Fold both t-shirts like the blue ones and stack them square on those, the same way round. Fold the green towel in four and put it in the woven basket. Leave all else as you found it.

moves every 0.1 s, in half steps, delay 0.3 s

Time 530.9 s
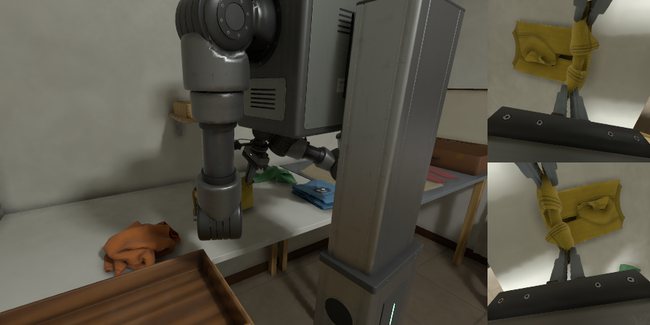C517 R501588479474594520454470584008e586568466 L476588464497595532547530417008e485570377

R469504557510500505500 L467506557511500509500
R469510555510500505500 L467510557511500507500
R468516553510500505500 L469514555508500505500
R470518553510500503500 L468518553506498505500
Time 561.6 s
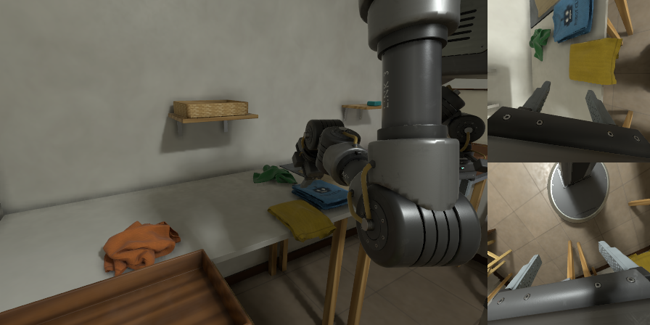C517 R639581411500600500402500479110e643498471 L543567434494571571515571431068e551542319

R500498498
R497500494498500500500
R491502485496500502500
R483504471492498503500
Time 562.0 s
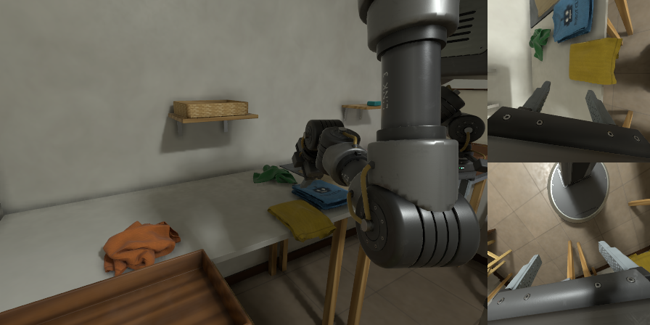C517 R639581411500600500402500479110e643498471 L543567434494571571515571431068e551542319

R472506456486498505500e517526489
R461506443483498508500e527536486
R452506432481496512500e530544479
R443504423477496514500e532550473
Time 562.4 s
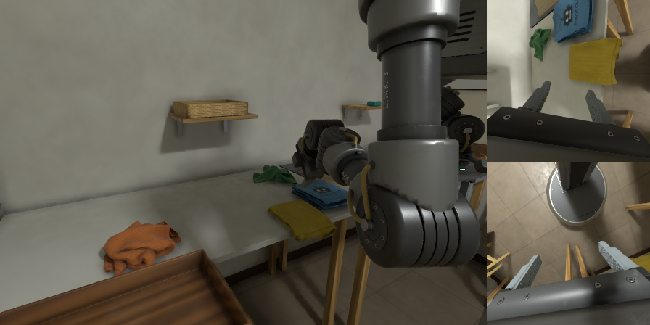C517 R636582405498600494402497478110e644501469 L543567434494571571515571431068e551542319

R433500417473498516500e537554469
R421494416472498520500e543558464
R409488419472500524500e552562455
R404484430472502526500e560566447
